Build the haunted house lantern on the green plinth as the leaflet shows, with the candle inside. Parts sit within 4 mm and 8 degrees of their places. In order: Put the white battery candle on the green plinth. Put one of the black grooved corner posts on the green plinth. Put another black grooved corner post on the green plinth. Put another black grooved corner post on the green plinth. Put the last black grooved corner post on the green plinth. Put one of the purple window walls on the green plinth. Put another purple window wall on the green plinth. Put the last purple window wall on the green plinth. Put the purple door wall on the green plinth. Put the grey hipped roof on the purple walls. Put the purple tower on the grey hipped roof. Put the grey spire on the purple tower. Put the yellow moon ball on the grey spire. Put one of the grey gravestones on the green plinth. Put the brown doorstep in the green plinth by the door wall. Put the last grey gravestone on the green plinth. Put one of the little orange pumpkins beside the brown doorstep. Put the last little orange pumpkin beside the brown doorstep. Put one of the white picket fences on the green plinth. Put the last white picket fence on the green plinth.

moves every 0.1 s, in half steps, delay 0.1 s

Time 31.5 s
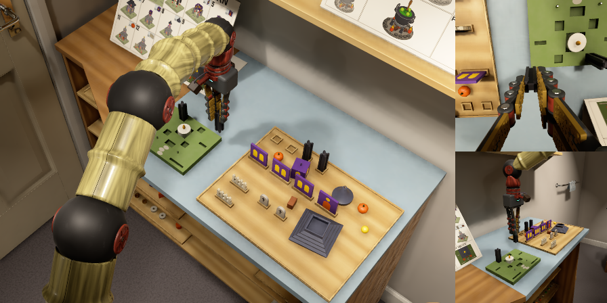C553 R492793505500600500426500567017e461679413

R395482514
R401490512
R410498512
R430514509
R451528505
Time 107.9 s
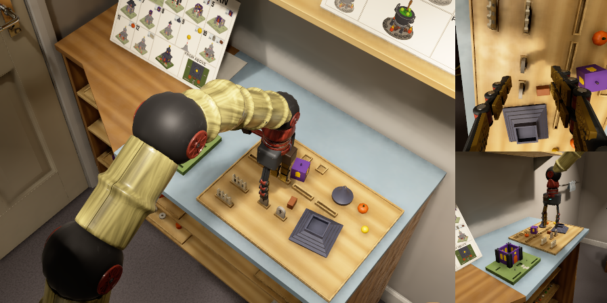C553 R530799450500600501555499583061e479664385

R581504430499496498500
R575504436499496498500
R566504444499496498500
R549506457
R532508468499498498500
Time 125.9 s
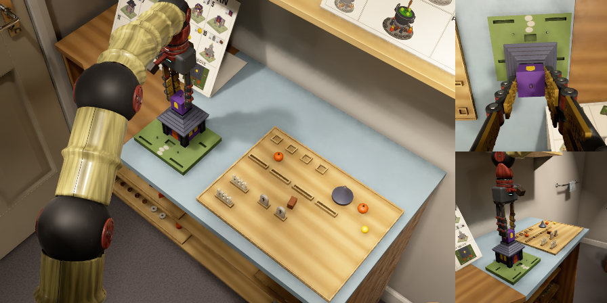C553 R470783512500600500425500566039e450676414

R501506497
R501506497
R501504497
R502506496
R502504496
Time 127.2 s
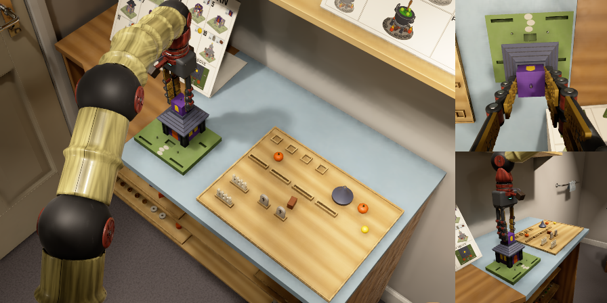C553 R470786512500600500425500566039e450678415

hold
hold
hold
hold
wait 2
R502466496
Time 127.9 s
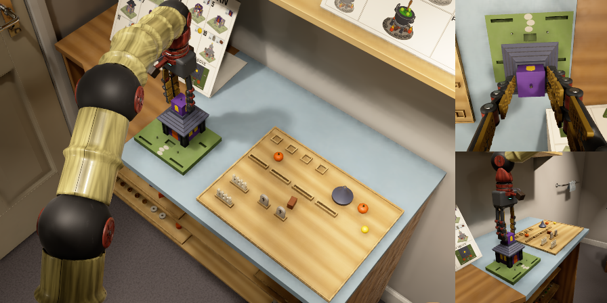C553 R470786512500600500425500566048e450678415

R504440495
R515436490501498502500
R529462479500496500519
R555488470500492500500
R573502461500490500500
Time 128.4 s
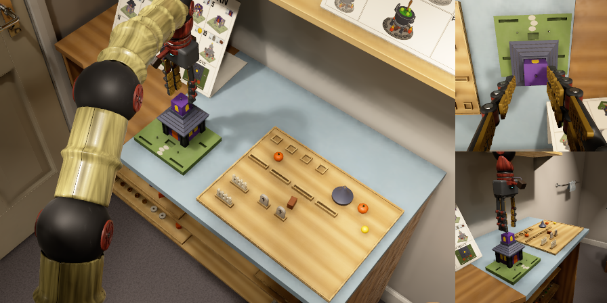C553 R473777510500600500424500565048e451673412

R591512452500490500500
R597516448500488500500
R598518445500486500500
R598518445499486498500
R598520445499486498500
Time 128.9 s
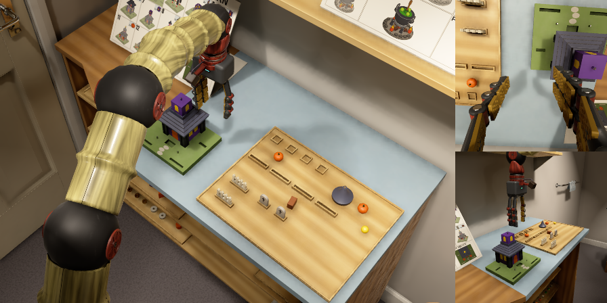C553 R492780500499600500418499558067e461670406

R599520447499486498500
R600518449502488499500
R599518447502488499500
R598518445499486498500
R596518446499486498500
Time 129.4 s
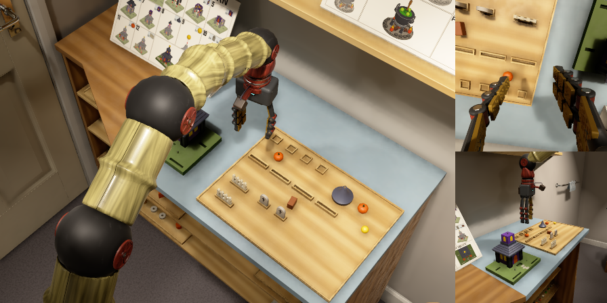C553 R520786485499600501412499547067e474671401

R597520448499488498500
R597518448501488497500
R596518446501486497500
R595518448499486498500
R595518448499488498500
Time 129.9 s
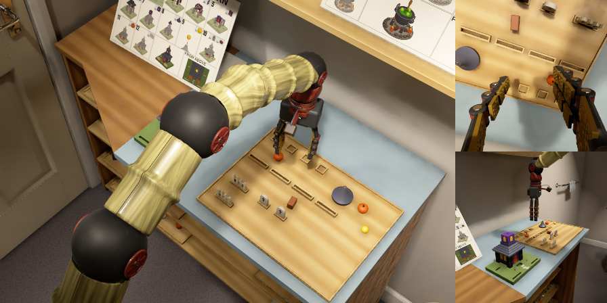C553 R546792472499600500406499535067e487676396

R596518449501488497500
R588518452501488497500
R577516456499488498500
R557516467499492498500
R540516477501494497500
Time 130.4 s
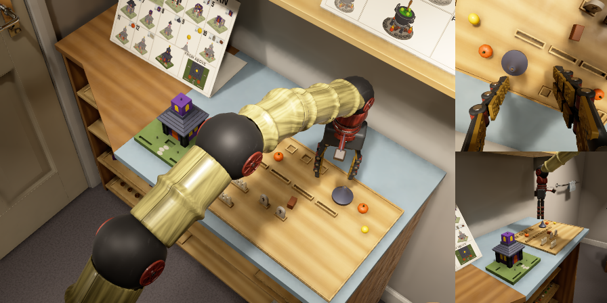C553 R569797459499600500403499525067e500684392

R520512487
R509510492
R502506496
hold
hold
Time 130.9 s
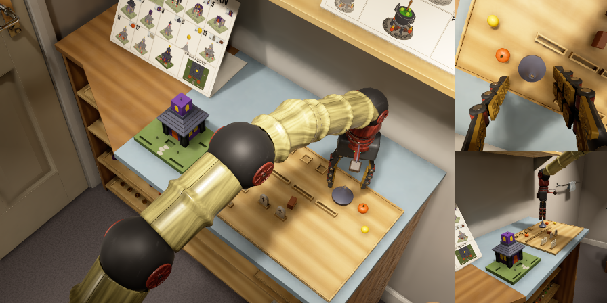C553 R575802456500600500402500522067e504688391

R496494498
R496496498
R496506498
R494518499498500501500
R496534500
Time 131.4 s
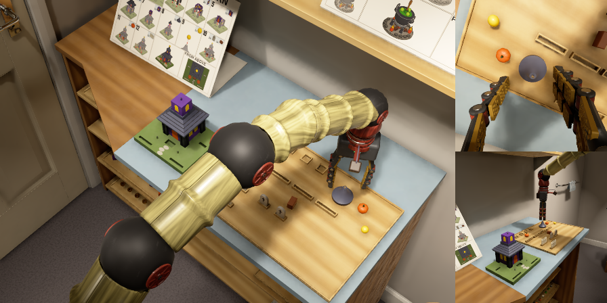C553 R576802456500600500402500522067e504688391

R497542499
R498546497
R498542497
R497532499
R496522498500500500482
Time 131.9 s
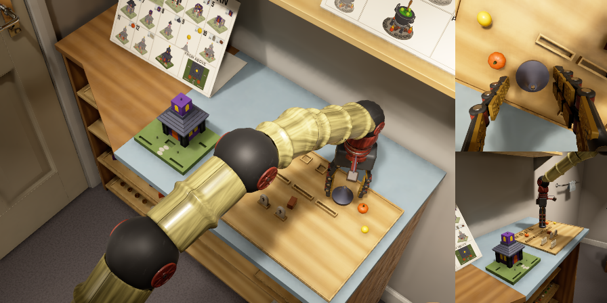C553 R576813456499600499402500522067e506694393

R497510499
hold
hold
hold
hold
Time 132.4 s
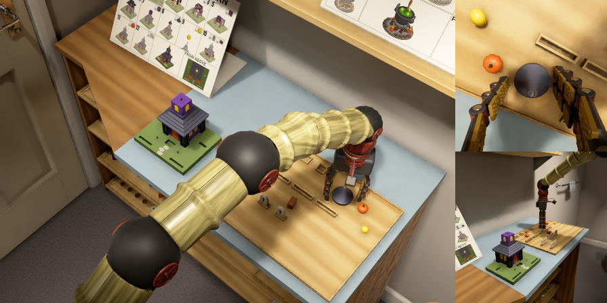C553 R575817456499600499402500522067e507697394

hold
hold
hold
hold
hold
